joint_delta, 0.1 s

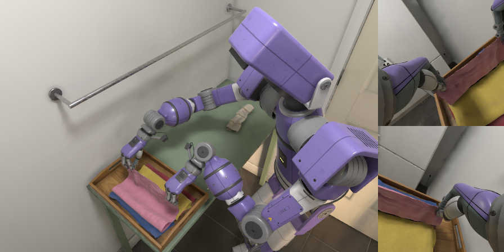R joints 48 46 -31 95 52 -49 4, 571 -226 123, 18 11 -98, 90 38 21, 0, tips 14 44 124, 22 52 126, 4 50 127, -13 47 122. L joints 45 -1 -59 105 -29 -109 72, 442 -41 123, 21 6 -98, -88 -42 -21, 0, tips 16 -42 126, 23 -52 126, 5 -48 126, -13 -47 122. Torso joints 483. Base. Camera 501 494 972, -18 -72 -68, -97 26 -2

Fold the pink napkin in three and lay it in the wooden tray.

R502499498501495495502501t502513495i498490496m501492497 L499500500501500500500500t501480493i498512496m500505497 B500500500
